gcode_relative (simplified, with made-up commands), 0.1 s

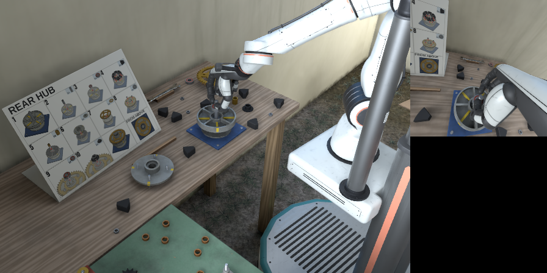R 434 292 103, 3 25 -97, 96 -28 -4, 7, tips 25 46 153, 25 86 155, 9 62 90, -14 59 80, -31 59 73. Base. Camera -483 1052 957, 61 -47 -64, -62 -78 -1

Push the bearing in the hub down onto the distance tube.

G91 G1 X-0.1 Y-0.2 Z-7.1 A0.0 B0.0 C0.0 S0.0
M100 (thumb) -0.2 2.0 -1.0
M100 (index) 0.2 -1.9 -1.6
M100 (ring) 0.2 1.0 -0.4
